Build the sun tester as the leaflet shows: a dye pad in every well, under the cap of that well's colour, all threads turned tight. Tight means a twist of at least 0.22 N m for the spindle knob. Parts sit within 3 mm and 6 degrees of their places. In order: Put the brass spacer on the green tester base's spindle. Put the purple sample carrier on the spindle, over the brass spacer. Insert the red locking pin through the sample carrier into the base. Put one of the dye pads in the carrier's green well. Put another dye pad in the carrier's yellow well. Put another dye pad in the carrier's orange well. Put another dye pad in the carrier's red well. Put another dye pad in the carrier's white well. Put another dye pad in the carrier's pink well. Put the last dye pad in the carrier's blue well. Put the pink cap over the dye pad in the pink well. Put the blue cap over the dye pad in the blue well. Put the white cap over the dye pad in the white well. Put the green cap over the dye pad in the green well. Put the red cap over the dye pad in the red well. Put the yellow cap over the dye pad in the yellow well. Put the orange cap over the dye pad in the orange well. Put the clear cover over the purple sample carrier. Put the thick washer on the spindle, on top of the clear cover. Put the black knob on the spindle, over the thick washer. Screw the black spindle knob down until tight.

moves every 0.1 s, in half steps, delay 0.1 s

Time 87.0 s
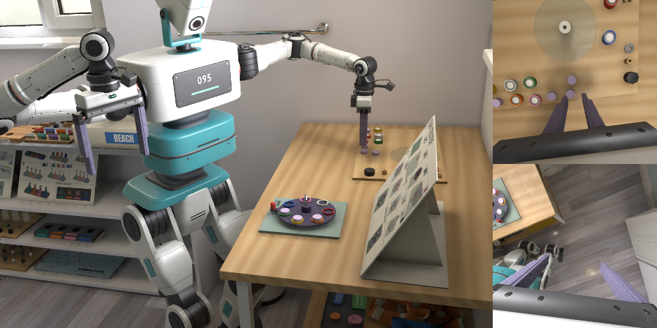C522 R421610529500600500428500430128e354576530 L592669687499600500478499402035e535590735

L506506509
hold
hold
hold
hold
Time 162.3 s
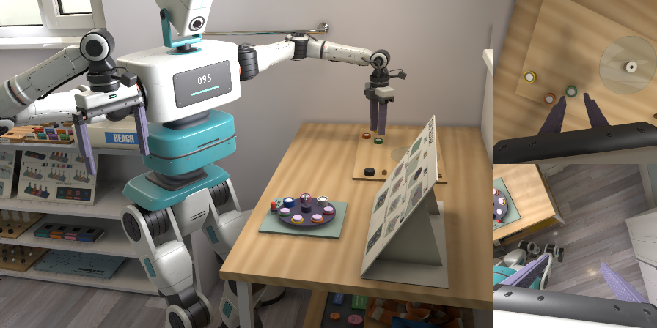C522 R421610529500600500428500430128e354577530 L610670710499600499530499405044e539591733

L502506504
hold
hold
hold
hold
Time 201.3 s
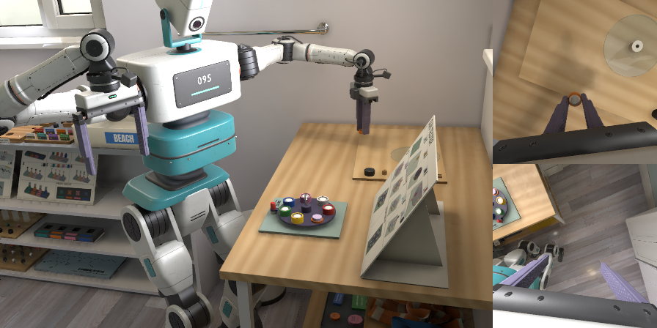C522 R421610529500600500428500430128e354576530 L594668705500600501528501404032e527594740

L460498403499504502500e518498490
L461500406499504502500e526496486
L461500406e531496482
L461500406497504501500
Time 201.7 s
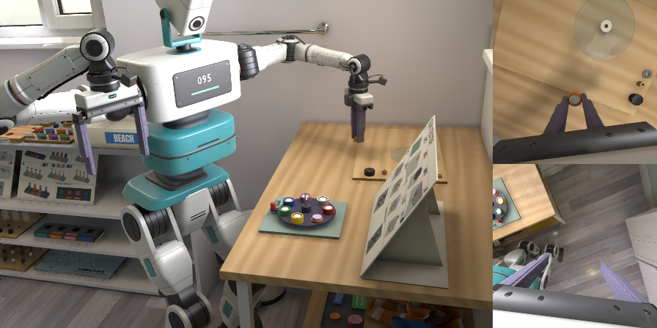C522 R421610529500600500428500430128e354577530 L585668684500600501526501404032e532594737

L462500404
L461502406499502502500
L461500406499504502500
L461500406
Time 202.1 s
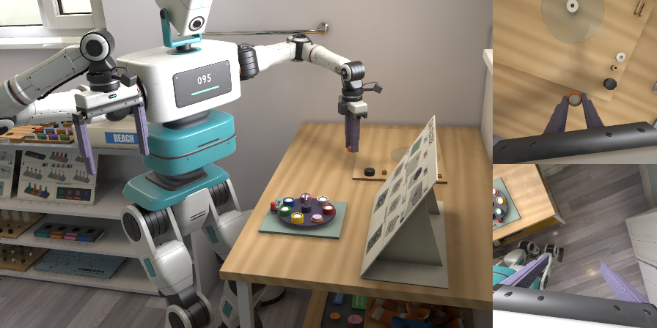C522 R421610529500600500428500430128e354576530 L576668663500600501523501403032e543591729

L462498404
L461498406500504500500
L461500406
Re500500500 L463500407497504501500e551484421
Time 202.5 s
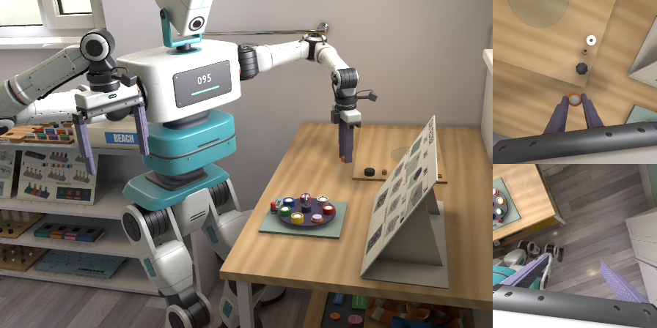C522 R421610529500600500428500430128e354576530 L567668642500600501521501402032e556588714

L461500406e547484416
L464500405497502501500e542484406
L462500404500504500500
L461498406
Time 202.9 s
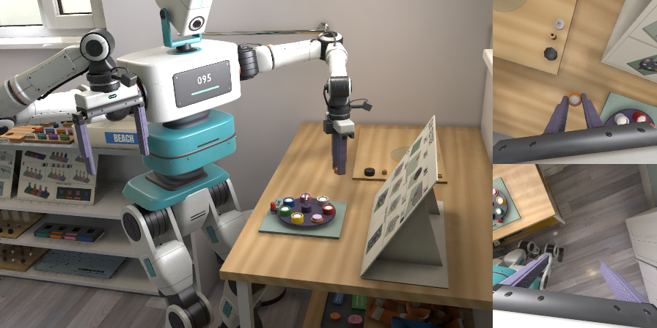C522 R421610529500600500428500430128e354576530 L560668623500600501519501402032e564585699

L460500407497502501500
L463500407497504501500
L463500407
L462500404
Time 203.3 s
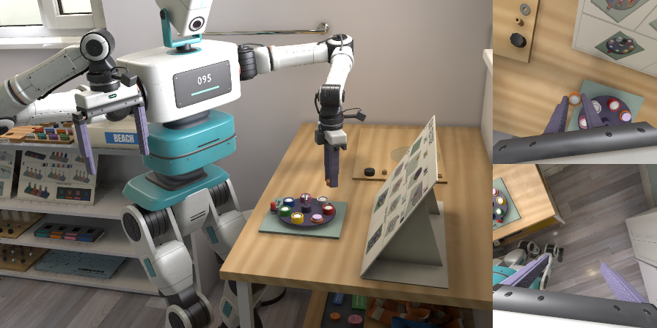C522 R421610529500600500428500430128e354576530 L551668602500600501517501401032e569584676

L461500406497504501500e491496404
L463500407
L467502412498502499500
L467506422498502499500
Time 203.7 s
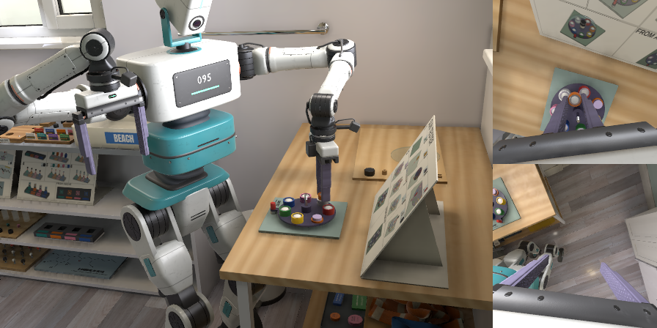C522 R421610529500600500428500430128e354576530 L542668579500600501515501401032e566584648

L472506437
L481506452497502501500
L489506469
L495508485500502500500
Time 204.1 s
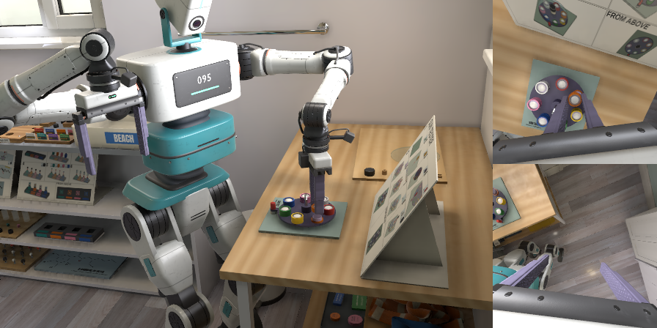C522 R421610529500600500428500430128e354576530 L537669568499600500514500401032e562586637

hold
hold
hold
hold
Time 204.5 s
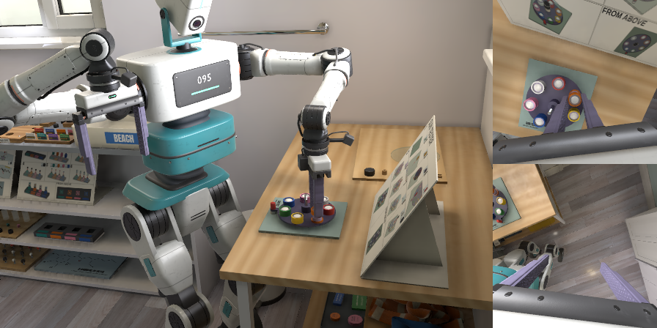C522 R421610529500600500428500430128e354576530 L537670567500600500513500401032e561587637

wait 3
L500504500
L500510500
L500512500
L500510500
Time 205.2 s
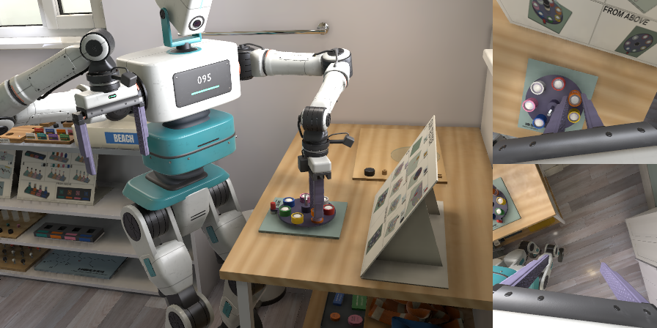C522 R421610529500600500428500430128e354576530 L537672567500600500513500401032e561588636

L500508500
L500508500
L500510500
L500510500
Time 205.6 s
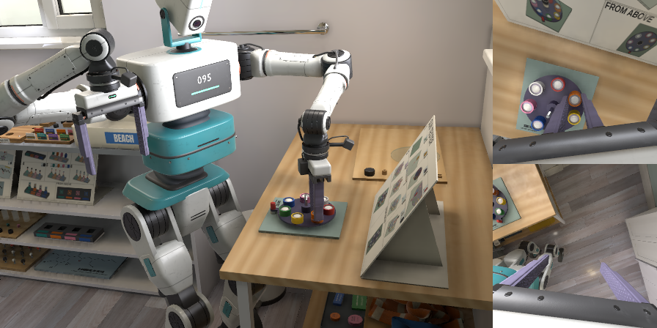C522 R421610529500600500428500430128e354576530 L537674567500600500513500401032e561589636

L500506500
hold
hold
L500500500500500500510
L500500500500500500509
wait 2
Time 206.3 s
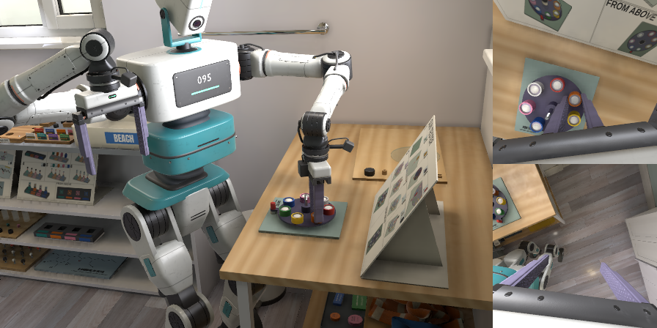C522 R421610529500600500428500430128e354576530 L537675567500600500513500401032e561589636

hold
hold
L500498500
L502482501
L507468507
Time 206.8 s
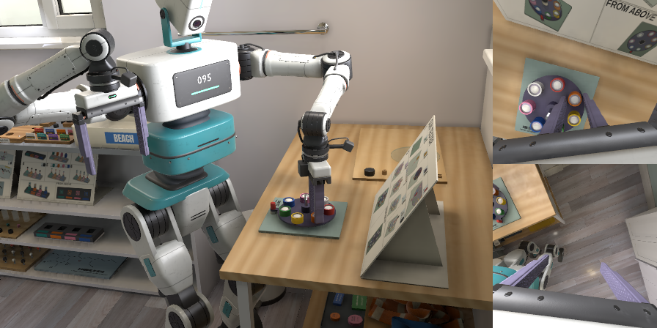C522 R421610529500600500428500430128e354576530 L537673568500600500513500401041e561588637

L526470529
L545480553
L561490568
L568494575e524486585
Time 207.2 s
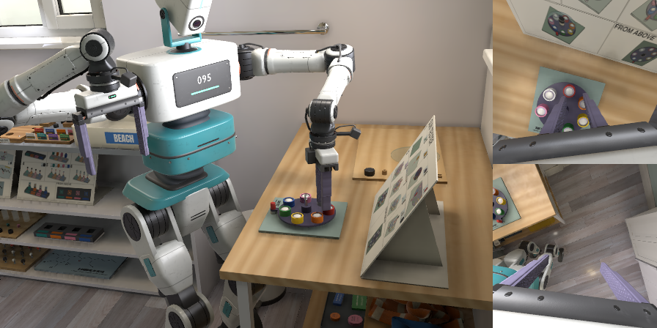C522 R421610529500600500428500430128e354576530 L544668576500600500513500401041e564586644

L570496579
L569498581500500500497
L570500579
L570502579
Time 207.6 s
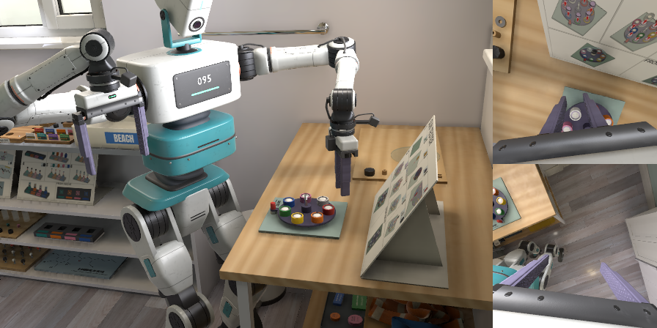C522 R421610529500600500428500430128e354577530 L562668595500600499513499401041e569585669

L570502579
L572500580
L572500580
L570500579e488500559
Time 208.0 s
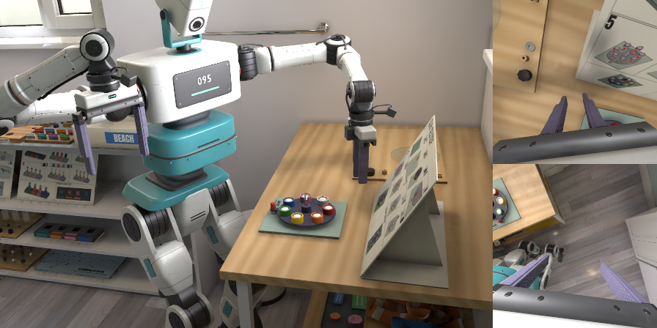C522 R421610529500600500428500430128e354577530 L576668611499600499513499401038e568586683

L570500579e486496555
L572500577
L572500577
L570500579
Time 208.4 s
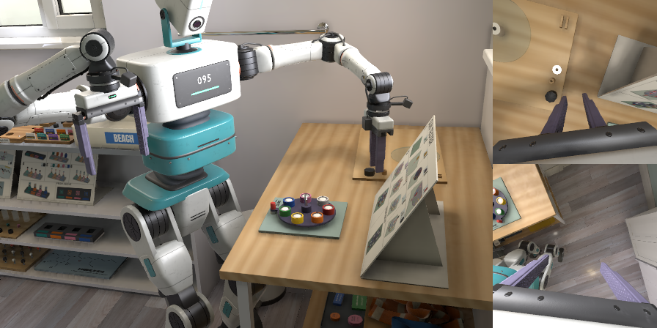C522 R421610529500600500428500430128e354577530 L594668631499600499513499401038e564586699

L570500579
L570500579
L570500579
L570500579
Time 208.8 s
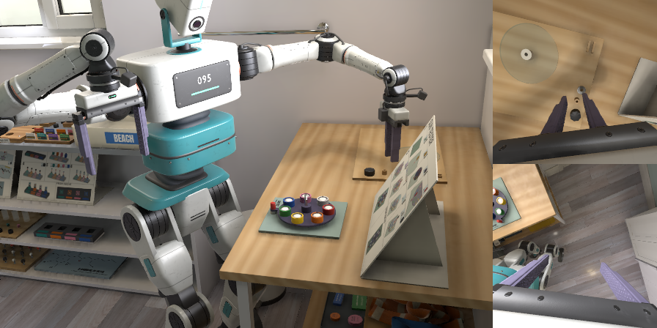C522 R421610529500600500428500430128e354577530 L608668646499600499513499401038e562587704

L570500579
L572502577
L568504572e507498485
L560504565e510498480
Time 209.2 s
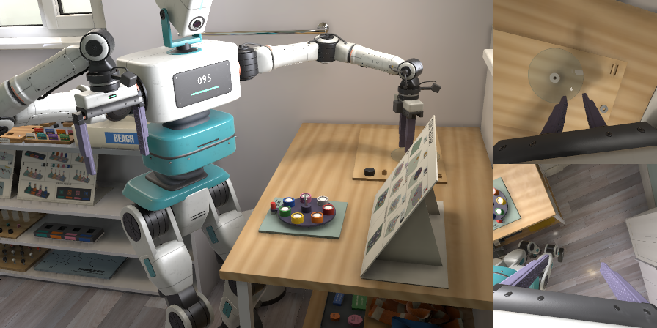C522 R421610529500600500428500430128e354577530 L623668664499600499513499401038e562588705

L549506553e510502480
L536508540e510506480
L523506524e509504487
L511506512
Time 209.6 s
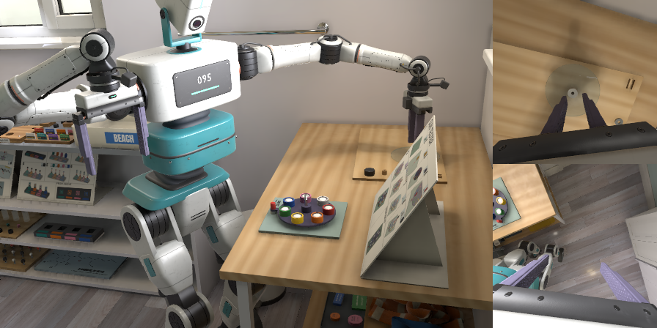C522 R421610529500600500428500430128e354577530 L633669675499600499513499401038e564589700

L505504503
hold
hold
L500500500
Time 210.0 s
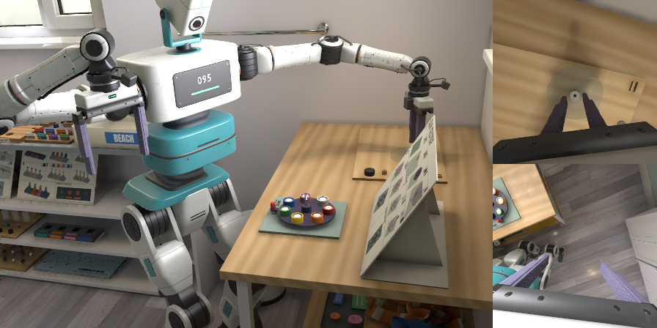C522 R421610529500600500428500430128e354576530 L634670676500600500513500401038e564589699

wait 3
L500512500
L498524499
L498530499
L500528500
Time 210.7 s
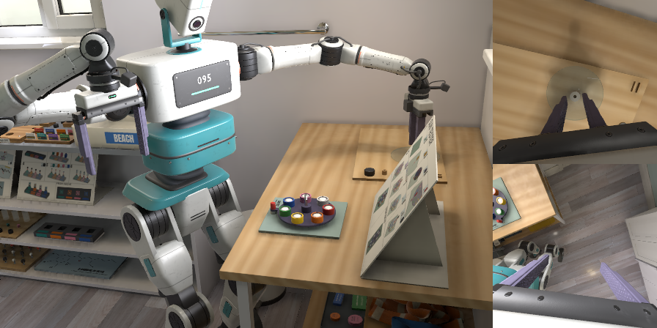C522 R421610529500600500428500430128e354576530 L634673675500600500513500401038e564590699

L502522501
L500516500
L500510500
L500506500
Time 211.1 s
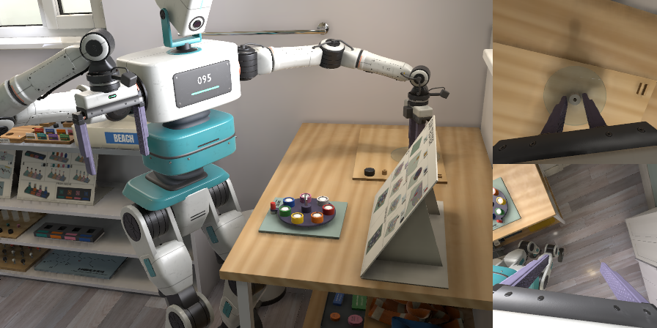C522 R421610529500600500428500430128e354577530 L634678675500600500513500401038e565592698

hold
hold
L500500500500500500480
hold
hold
